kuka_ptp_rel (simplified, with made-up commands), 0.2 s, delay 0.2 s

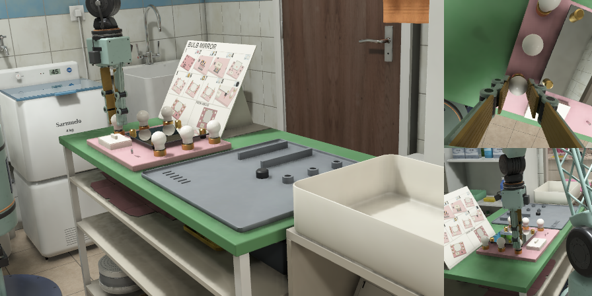R joints 38 21 134 -1 24 132, 430 -319 81, -1 0 -100, 19 -98 0, 37. Torso joints 51. Base. Camera -161 -1902 430, 50 82 -27, 84 -53 -7

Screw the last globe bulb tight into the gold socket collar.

PTP_REL {A1 -0.22, A2 0.06, A3 -0.09, A4 -0.76, A5 0.20, A6 16.31}
GRIP(52.5)
